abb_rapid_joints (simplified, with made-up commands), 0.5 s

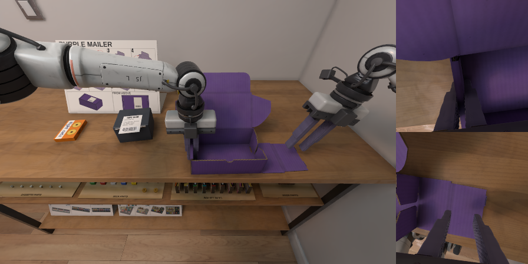R joints 92 54 -86 87 -78 89 28, 508 -270 58, 0 23 -97, 10 -97 -23, 40. L joints 105 19 -109 91 -76 77 -105, 467 59 17, 0 0 -100, 12 -99 0, 9. Torso joints 282. Base. Head 6 43. Camera 152 9 416, 73 7 -68, 10 -99 0
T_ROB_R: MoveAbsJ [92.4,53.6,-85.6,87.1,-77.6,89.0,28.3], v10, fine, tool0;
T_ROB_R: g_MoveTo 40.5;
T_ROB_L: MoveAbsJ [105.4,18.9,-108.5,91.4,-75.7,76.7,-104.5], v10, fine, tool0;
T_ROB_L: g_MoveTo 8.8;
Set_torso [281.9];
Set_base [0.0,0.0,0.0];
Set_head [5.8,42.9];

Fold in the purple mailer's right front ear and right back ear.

T_ROB_R: MoveAbsJ [92.2,52.4,-88.4,86.9,-83.7,90.6,27.4], v80, fine, tool0;
T_ROB_L: MoveAbsJ [105.0,18.8,-108.7,91.2,-75.7,76.5,-104.6], v10, fine, tool0;
T_ROB_L: g_MoveTo 0.0;
Set_base [0.0,-0.1,0.0];
